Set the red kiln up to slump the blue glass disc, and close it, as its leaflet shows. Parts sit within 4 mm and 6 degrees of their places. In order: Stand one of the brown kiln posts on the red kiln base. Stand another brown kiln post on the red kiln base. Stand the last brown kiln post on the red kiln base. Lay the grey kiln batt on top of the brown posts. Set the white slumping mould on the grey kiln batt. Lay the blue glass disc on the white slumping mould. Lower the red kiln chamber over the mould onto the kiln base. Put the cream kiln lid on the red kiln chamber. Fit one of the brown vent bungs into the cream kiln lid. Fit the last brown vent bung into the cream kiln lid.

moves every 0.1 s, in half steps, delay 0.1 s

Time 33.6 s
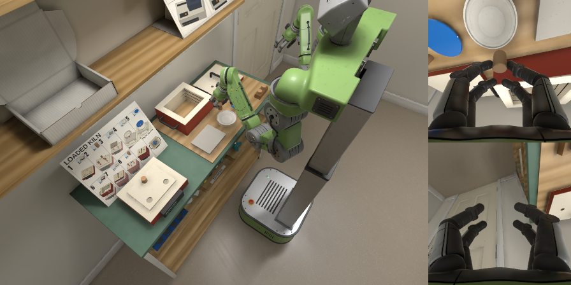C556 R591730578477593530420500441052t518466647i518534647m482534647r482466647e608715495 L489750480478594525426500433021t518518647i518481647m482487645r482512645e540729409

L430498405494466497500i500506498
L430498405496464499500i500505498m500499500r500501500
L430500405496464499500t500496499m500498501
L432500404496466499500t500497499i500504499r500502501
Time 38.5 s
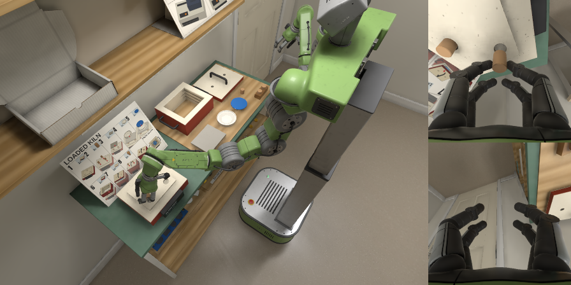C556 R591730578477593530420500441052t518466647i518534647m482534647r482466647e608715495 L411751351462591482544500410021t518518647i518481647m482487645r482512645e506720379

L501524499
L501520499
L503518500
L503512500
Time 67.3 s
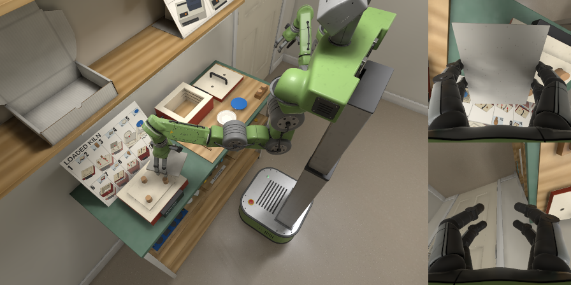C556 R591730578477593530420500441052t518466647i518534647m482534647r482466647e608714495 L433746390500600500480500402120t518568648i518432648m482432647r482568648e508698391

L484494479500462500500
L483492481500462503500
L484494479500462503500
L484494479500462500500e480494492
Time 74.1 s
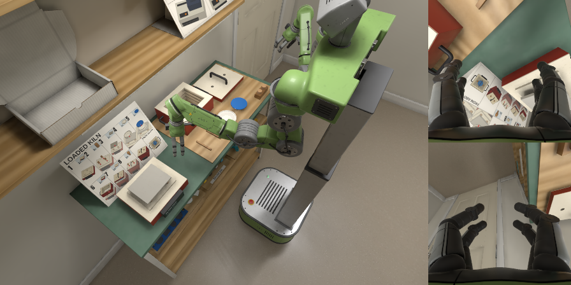C556 R591730578477593530420500441052t518466647i518534647m482534647r482466647e608714495 L444746423484599503516505401126t518574647i518426647m482427647r482574647e524708399

L544504561499538501500
L545506560499538501500
L546506559497538500500
L548506557499538499500
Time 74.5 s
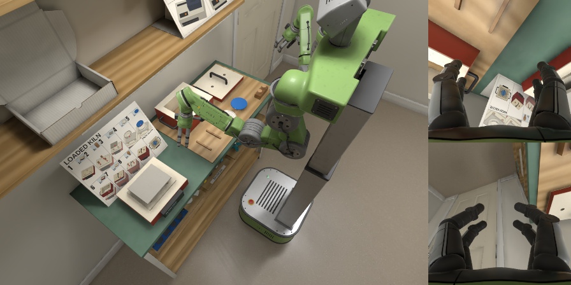C556 R591730578477593530420500441052t518466647i518534647m482534647r482466647e608714495 L453747436483598505488503401126t518574647i518426647m482427647r482574647e530710401

L548506557499538499500
L548508557499538499500
L551512557499538499500
L552514558499538499500
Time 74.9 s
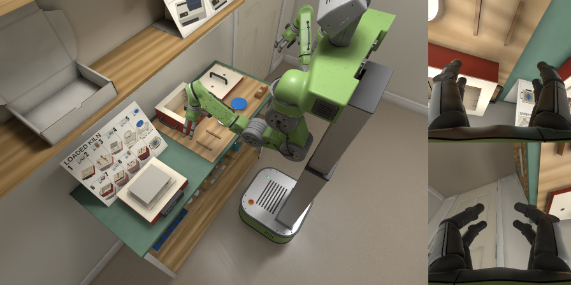C556 R591730578477593530420500441052t518466647i518534647m482534647r482466647e608714495 L463749449486599508461501408126t518574647i518426647m482427647r482574647e533711403

L553514557499538499500
L559516557497538497500
L562518557497538497500
L568522560497538497500
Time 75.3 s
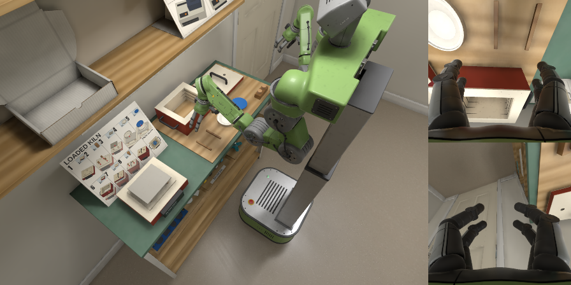C556 R591730578477593530420500441052t518466647i518534647m482534647r482466647e608714495 L475753461489599508438500422126t518574647i518426647m482427647r482574647e536713406

L573524560497538497500
L579528559496536496500
L580532555496532493500
L577534544493526493500
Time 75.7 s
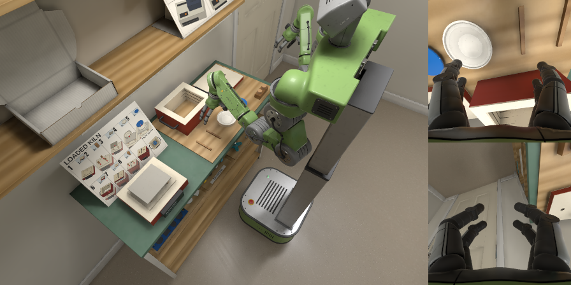C556 R591730578477593530420500441052t518466647i518534647m482534647r482466647e608714495 L491759474494600507420499440126t518574647i518426647m482427647r482574647e539715409

L567534531493520493500
L553532517493514493500
L538526506494508494500
L525518500496504496500
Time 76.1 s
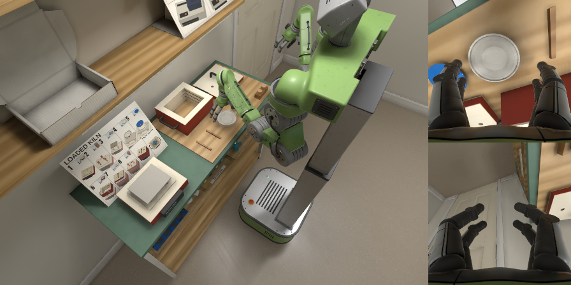C556 R591730578477593530420500441052t518466647i518534647m482534647r482466647e608714495 L503766479498600501414499450126t518574647i518426647m482427647r482574647e541716411

L517512497497502497500
hold
hold
hold
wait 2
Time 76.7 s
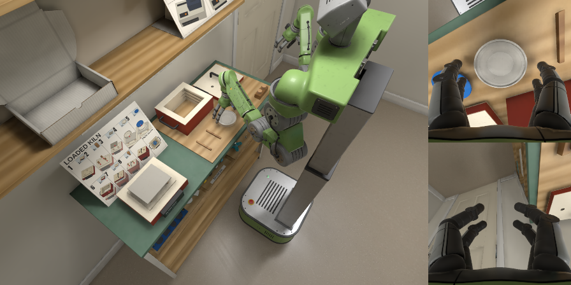C556 R591730578477593530420500441052t518466647i518534647m482534647r482466647e608714495 L505767479499600500413499451126t518574647i518426647m482427647r482574647e541716411

L499500496
L497500494
hold
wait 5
L500518497t500497500i500501500m500501500r500498500e500498500
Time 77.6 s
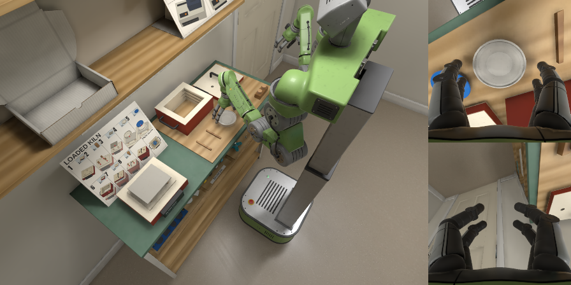C556 R591730578477593530420500441052t518466647i518534647m482534647r482466647e608714495 L504767478499600500413500451126t518574647i518426647m482427647r482574647e541716411

L500534497t500492502i500511503m500511503r500488503
L501538496500502497500t500498500i500502500m500501500r500498500
L501528499t500496501i500506502m500506502r500494502
L501516499t500487503i500518504m500518504r500482504
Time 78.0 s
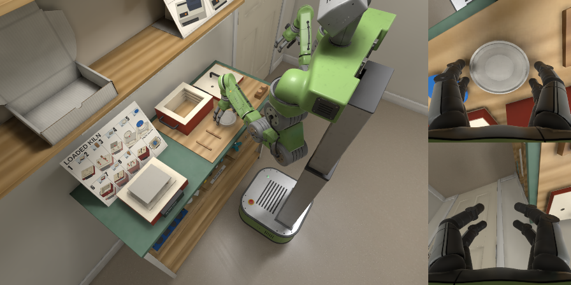C556 R591730578477593530420500441052t518466647i518534647m482534647r482466647e608714495 L505774478501600500413501451121t518569647i518432648m482432648r482568648e541717411

Lt500501500i500500499m500500499r500500499
L501500496501500501500t500496501i500508501m500507501r500492501
Lt500508497i500489495m500488495r500511495
Li500491497m500491497r500509497
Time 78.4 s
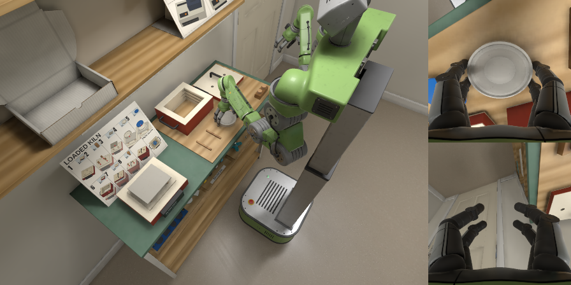C556 R591730578477593530420500441052t518466647i518534647m482534647r482466647e608714495 L505775478500600500413500451108t518564649i518439650m482439650r482560650e541718410

Lt500501498i500494497m500494497
Lt500492499i500506499m500505499r500503499
Li500511500m500511500
Lt500495500i500505500m500510500
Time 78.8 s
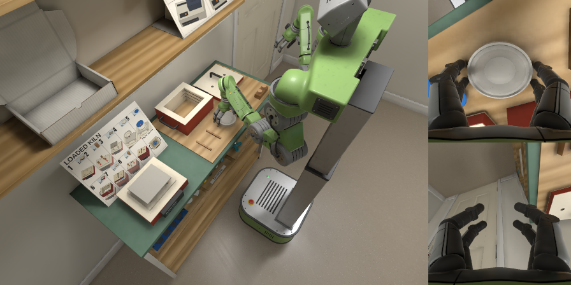C556 R591730578477593530420500441052t518466647i518534647m482534647r482466647e608714495 L505775478500600500413500451106t518561647i518439647m482438647r482570647e541718411

Lt500499500i500505500m500504500
Li500500499m500499500
Lt500499500i500499500m500499500
Lt500497501i500509501m500509501r500491502
Lt500485502i500528501m500528500r500472504
Lt500472501i500544497m500544496r500455502
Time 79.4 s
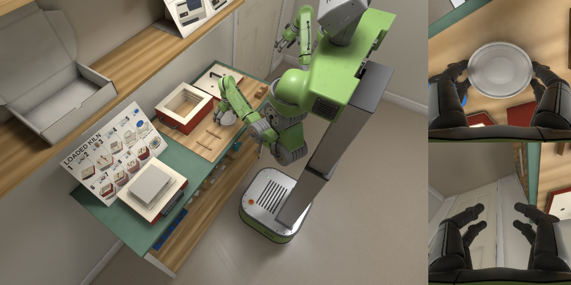C556 R591730578477593530420500441052t518466647i518534647m482534647r482466647e608714495 L505775478500600500413500451102t518560647i518443647m482444647r482565648e541718411

L500496497t500466499i500544494m500544494r500456499
L500480497t500467499i500542495m500542494r500457499
L497464494t500470500i500541496m500540495r500459500
L486458486500498500500t499473500i500538496m500537496r500464500
